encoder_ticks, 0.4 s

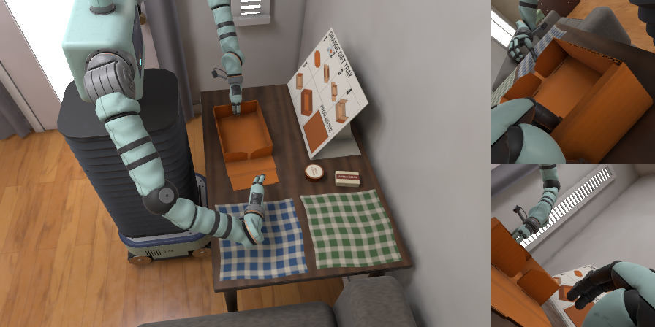R joints 18 51 -37 55 -46 88 30, 411 -317 41, 26 68 -68, 24 64 73, 49, tips 12 8 104, 17 71 106, 3 70 105. L joints 75 43 -113 97 -78 10 138, 374 69 19, 0 -3 -100, -6 100 -3, 3, tips 12 -29 104, 17 -44 104, 5 -45 104. Torso joints 297. Base. Camera 290 -987 1063, 7 60 -79, 99 -13 -1
2258,2629,1625,2669,1529,3044,2384,49,12,8,104,17,71,106,3,70,105,2901,2536,763,3149,1163,2158,3617,3,12,-29,104,17,-44,104,5,-45,104,297,0,0,2048

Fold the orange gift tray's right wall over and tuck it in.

2259,2629,1624,2668,1529,3044,2384,49,12,9,104,17,71,106,4,71,105,2790,2578,879,3144,1202,2186,3482,0,12,-56,92,16,-24,92,4,-38,101,297,0,0,2048
